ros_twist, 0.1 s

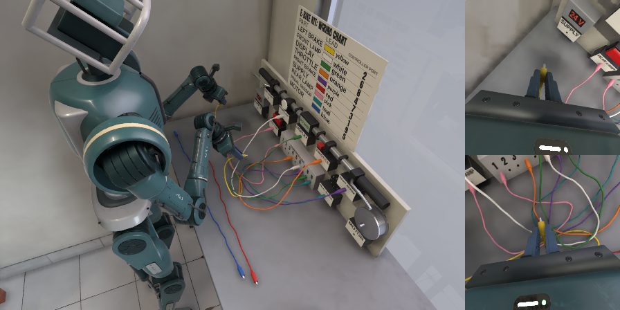R 415 27 94, 56 -12 -82, -20 -98 1, 11. L 445 302 155, 50 28 -82, 49 -87 0, 12. Base. Camera 90 -741 908, 26 67 -70, 93 -36 0

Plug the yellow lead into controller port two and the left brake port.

right_twist: {linear: {x: 0.162, y: -0.011, z: -0.035}, angular: {x: 0.16, y: -0.02, z: 0.18}}
right_gripper: {position: 0.000}
left_twist: {linear: {x: 0.134, y: -0.032, z: 0.026}, angular: {x: 0.00, y: 0.00, z: -0.49}}
left_gripper: {position: 0.000}
cmd_vel: {linear: {x: 0.000, y: 0.000}, angular: {z: 0.00}}
